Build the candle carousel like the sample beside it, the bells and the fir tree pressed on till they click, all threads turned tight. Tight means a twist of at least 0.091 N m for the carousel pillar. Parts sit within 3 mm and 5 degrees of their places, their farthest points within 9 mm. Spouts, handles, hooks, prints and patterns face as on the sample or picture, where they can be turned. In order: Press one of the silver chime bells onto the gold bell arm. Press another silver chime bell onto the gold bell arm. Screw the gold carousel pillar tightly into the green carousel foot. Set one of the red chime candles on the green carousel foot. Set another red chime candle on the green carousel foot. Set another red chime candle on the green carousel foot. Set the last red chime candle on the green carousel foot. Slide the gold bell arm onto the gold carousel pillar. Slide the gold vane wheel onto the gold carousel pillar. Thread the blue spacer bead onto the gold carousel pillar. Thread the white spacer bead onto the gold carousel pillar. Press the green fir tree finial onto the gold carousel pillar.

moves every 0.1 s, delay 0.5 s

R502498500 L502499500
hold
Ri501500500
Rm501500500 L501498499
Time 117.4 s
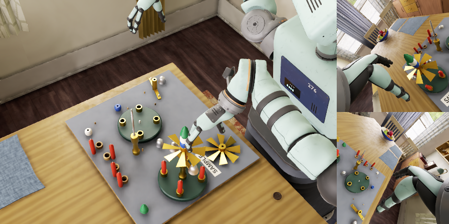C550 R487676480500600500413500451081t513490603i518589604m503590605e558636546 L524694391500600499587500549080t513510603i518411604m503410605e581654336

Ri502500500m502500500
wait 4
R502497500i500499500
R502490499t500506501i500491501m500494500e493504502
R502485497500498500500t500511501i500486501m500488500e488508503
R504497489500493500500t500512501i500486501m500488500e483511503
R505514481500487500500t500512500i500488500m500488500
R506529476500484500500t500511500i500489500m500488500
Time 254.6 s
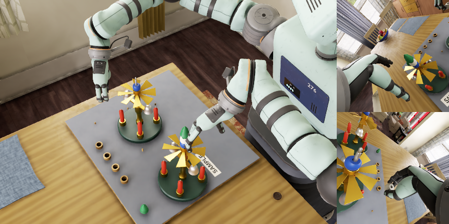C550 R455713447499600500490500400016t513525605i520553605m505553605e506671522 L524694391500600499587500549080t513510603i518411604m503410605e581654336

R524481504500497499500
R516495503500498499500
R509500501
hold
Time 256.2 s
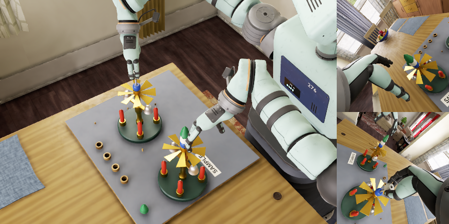C550 R477698452501600498499498400016t513525605i520553605m505553605e517662535 L524694391500600499587500549080t513510603i518411604m503410605e581654336

R502506500
R502502500
hold
hold
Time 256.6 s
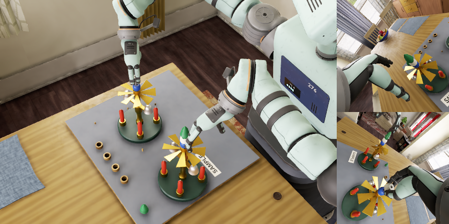C550 R478702452501600498499498400016t513525605i520553605m505553605e517663536 L524694391500600499587500549080t513510603i518411604m503410605e581654336

R501499499t500506499i500498500m500496499
Rt499500500i500499500m500499500
Rt500499500i500501500m500501500
Rt500499500i500502500m500502500
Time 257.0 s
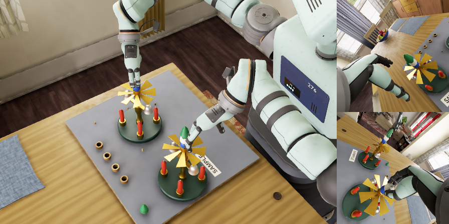C550 R477705452501600498499498400016t513525605i520553605m505553605e517664536 L524694391500600499587500549080t513510603i518411604m503410605e581654336

Rt500498500i500503500m500502500
Rt500498500i500503500m500503500
R502497500t500492500i500508500m500508500
R502495500
R502488500
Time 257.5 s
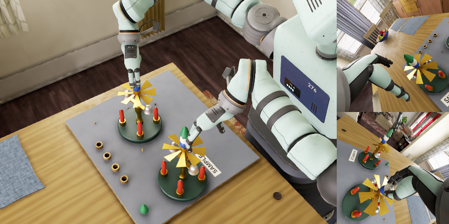C550 R477705452501600498499498400018t513523605i520554606m505554606e516664536 L524694391500600499587500549080t513510603i518411604m503410605e581654336

R501480500
R501476500
R502477499
R502485499
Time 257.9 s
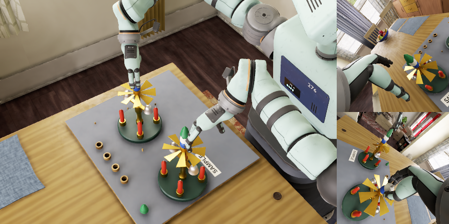C550 R477705452501600498499498400026t512520605i520558606m505558606e517664536 L524694391500600499587500549080t513510603i518411604m503410605e581654336

hold
hold
R501499500
hold
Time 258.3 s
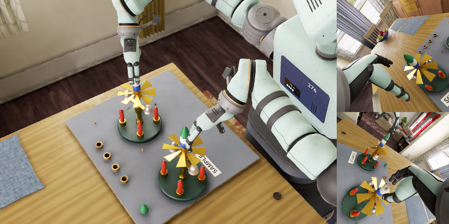C550 R477698452501600498499498400036t512515605i520563606m505563606e517663536 L524694391500600499587500549080t513510603i518411604m503410605e581654336

hold
Re501494498
Re503488498
Re503487497
Re503487497
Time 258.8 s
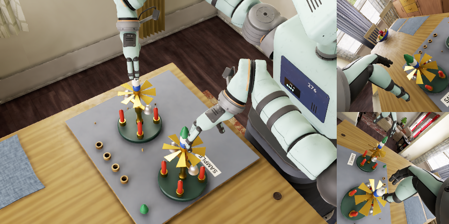C550 R477695452501600498499498400036t512515605i520563606m505563606e516662535 L524694391500600499587500549080t513510603i518411604m503410605e581654336

Re503486496
Re503486496
Re503487496
Re503486494
